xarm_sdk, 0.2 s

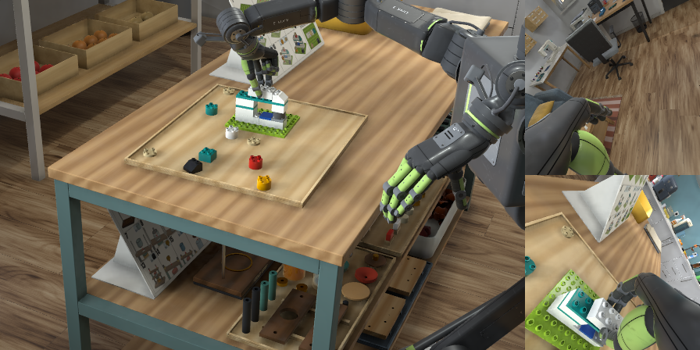R 429 -521 107, -24 13 -96, -51 -86 1, 26, tips 14 26 124, 23 67 125, 6 67 125, -10 43 56, -22 42 51. L 358 354 293, 0 0 -100, -100 0 0, 96, tips 15 12 123, 21 -106 124, 4 -106 125, -13 -107 122, -28 -104 102. Base. Camera 817 1325 912, -19 -85 -49, -98 19 4
right.set_servo_cartesian([428.8, -520.8, 107.3, 179.1, 15.8, -30.7])
right.set_gripper_position(226)
right.move_thumb(14.1, 26.1, 124.0)
right.move_index(23.2, 66.7, 125.3)
right.move_middle(5.7, 66.7, 125.4)
right.move_ring(-10.2, 43.0, 56.0)
right.move_little(-22.0, 42.0, 50.8)
left.set_servo_cartesian([357.5, 354.3, 293.1, 180.0, -0.1, -89.9])
left.set_gripper_position(850)
left.move_thumb(15.0, 12.0, 123.1)
left.move_index(21.1, -105.6, 124.2)
left.move_middle(4.0, -106.2, 125.3)
left.move_ring(-12.6, -106.9, 121.5)
left.move_little(-28.2, -104.4, 102.2)
base.move(0.0, 0.0, 0.0)

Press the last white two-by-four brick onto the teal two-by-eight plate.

right.set_servo_cartesian([428.6, -520.3, 103.4, 179.2, 15.8, -30.7])
right.set_gripper_position(98)
right.move_thumb(17.6, 56.1, 113.0)
right.move_index(21.5, 51.2, 120.3)
right.move_middle(5.1, 50.8, 118.3)
right.move_ring(-10.6, 42.5, 55.8)
right.move_little(-21.6, 42.0, 50.7)
left.set_servo_cartesian([357.5, 354.4, 293.0, 180.0, -0.1, -89.9])
